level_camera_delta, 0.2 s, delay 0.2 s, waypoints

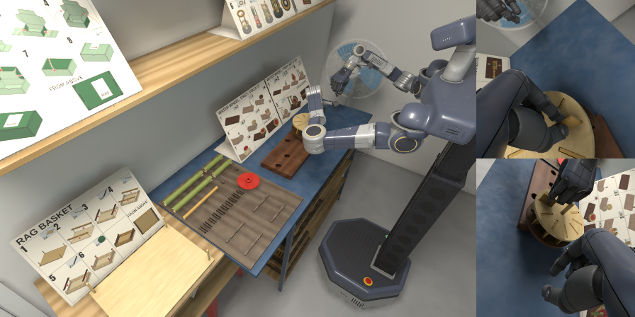R 551 782 1386, 0 100 0, -79 0 -61, 5, tips 15 32 125, 15 61 126, 7 44 75, -10 41 66, -22 39 60. L 410 841 1213, 0 100 0, -57 0 -82, 0, tips 15 -36 125, 17 -51 125, 6 -44 69, -10 -41 60, -22 -40 55. Base. Camera 990, -2 67 74, 100 2 0

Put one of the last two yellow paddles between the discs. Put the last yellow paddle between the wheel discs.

R500500500500499501501t500500500i500501500m500500500r500500499l500501499 L501512499499499500501t500494498i501500499m500500501r500501500l500500500 B500500500
